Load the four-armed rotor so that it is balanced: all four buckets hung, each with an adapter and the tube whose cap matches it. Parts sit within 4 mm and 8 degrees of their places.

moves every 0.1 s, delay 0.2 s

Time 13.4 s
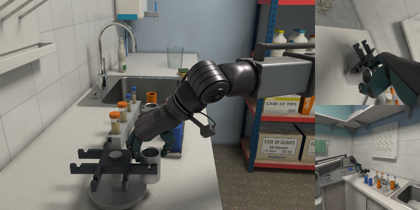C522 R493588396493593535401499483045t516518622i524577623m507577623r492529564l483531557e546542398

R500499501
hold
Rt501517496i498493499m499489497
R499500501t500506499i499498500m500496499
R499501501t500499500i500501500m500501500r500500499
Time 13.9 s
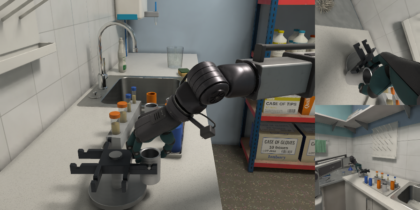C522 R493588397493593535401499483045t516518622i524577623m507577623r492529564l483531557e546542398

Rr500500499
Ri501501500m500501500r499500500
Rt500499500i500501500m500501500r499500500
Rt500498500i500503500m500503500r500500499
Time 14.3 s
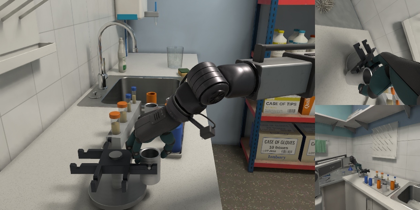C522 R493588397493593535401499483048t516515622i524579623m507579623r493529564l483531557e546543398

Rt500495500i500504500m500505500r500500503l500500503
Rt500497500m500504500r500501507l500500505
R500498501m500502500r499501506l500501510
R500492501t499500500l500501506
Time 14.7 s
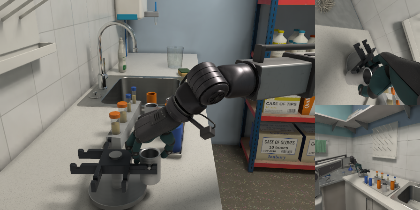C522 R493588397493593535401499483053t516513622i524582623m507582623r492529565l483531557e546543398

R499485503r500501503
R498480515500497500500i499500500r500501503l500501502
R497478529500493500500t500499500i499502500m500501500r500501503l500501503
R497483542500489500500r500501503
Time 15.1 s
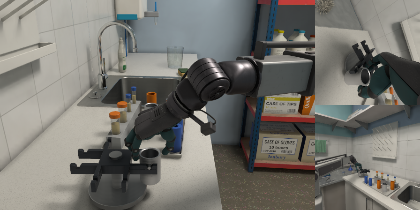C522 R493585397493593535401499483057t515511622i524583623m507584623r492530573l482531565e546540399

R496490550499487500500t500499500r500501503l500501502
R496495555499486500500l500500502
R496498555499486500500l500500503
R496500556500486499500
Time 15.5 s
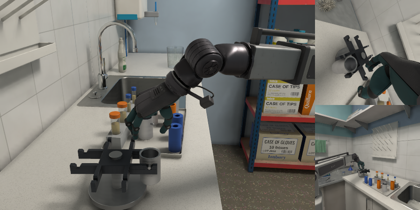C522 R492578412488593533405499469059t515511622i523585623m507585623r492531577l482532568e547534416

R496500556500486499500
R496500556500486500500
R496501556499486500500
R495503555499486500500
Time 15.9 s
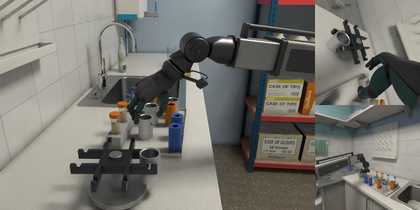C522 R490578435482594530413499451059t515510622i523585623m507585623r492532578l482532570e546534440

R495506554500486499500
R496512549500487499500
R497517543500489500500
R498519528500493500500
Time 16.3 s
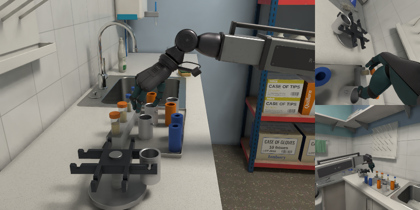C522 R488579457477594525425499434059t515510622i523585623m507585623r492532578l482532570e543535464

R499517514501496500500
R499511504
hold
hold
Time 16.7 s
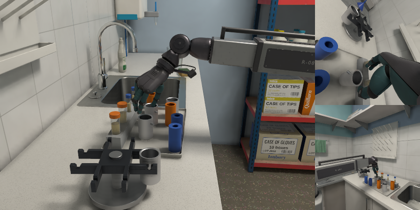C522 R488586470474594522433499426059t515510622i523585623m507585623r492532578l482532570e541541477

hold
R499505501500500499500
R499511501500499499500
R499517501
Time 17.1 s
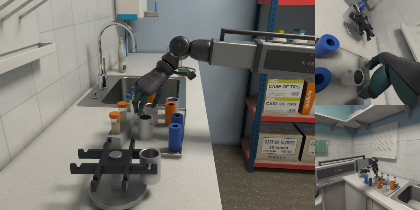C522 R487587470474594522433499425059t515510622i523585623m507585623r492532578l482532570e541542477

R499518500
R499516500
R500514500
R500508501
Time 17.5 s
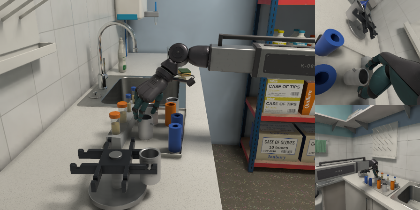C522 R487594470474594522434500425059t515510622i523585623m507585623r492532578l482532570e540546477

hold
hold
Rt500503500i500494500m500496500
Rt500506500i500491500m500493500
Rt500510500i500493500m500490500
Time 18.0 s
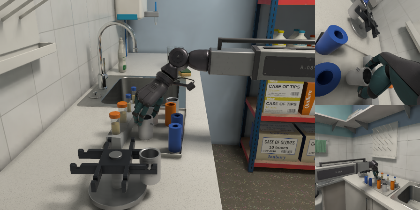C522 R487597470474594522434500425059t515510622i523585623m507585623r492532578l482532570e541549477

Rt500510500i500494500m500495500
Rt500497500i500499500m499500500
Rt501505499i500495500m499495499r500499498l501500499
Rt502516496i499491499m500490497r500499496l501499496
